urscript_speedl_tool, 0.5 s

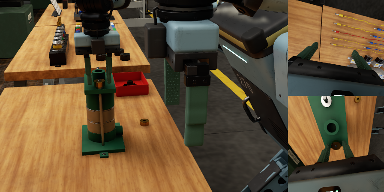R -121 306 902, 0 100 0, 98 0 19, 39. L 46 189 419, 0 100 0, 13 0 -99, 110. Base. Camera 516, 0 37 93, 100 1 0

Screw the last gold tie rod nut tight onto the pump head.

speedl(in_tool([0.067, 0.099, -0.021, -0.02, 0.01, -1.10]), a=5) # right
rq_move(164) # right
speedl(in_tool([0.000, 0.000, 0.000, 0.00, 0.00, 0.00]), a=5) # left
rq_move(0) # left
set_base([0.000, 0.000, 0.000])
